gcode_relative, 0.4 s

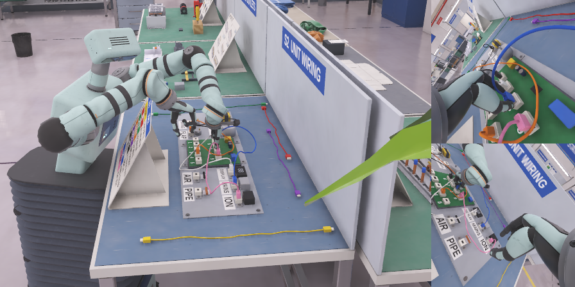R 483 -253 1054, 4 2 -100, 82 57 4, 19, tips 13 17 105, 13 61 105, 5 36 62. L 514 99 852, 0 0 -100, 28 -96 0, 7, tips 12 -25 105, 13 -52 106, 6 -38 53. Base. Camera 820 -1626 1660, -16 89 -42, 99 17 -2

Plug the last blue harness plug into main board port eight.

T1 G91 G1 X-0.3 Y0.0 Z0.2 A0.0 B0.0 C0.0 S18.5
T2 G91 G1 X0.7 Y-0.1 Z-5.7 A0.1 B0.0 C-2.4 S0.0
T2 M100 (thumb) 1.5 -7.5 -6.0
T2 M100 (index) 2.0 6.9 -7.0
T2 M100 (middle) 0.1 0.1 -0.9
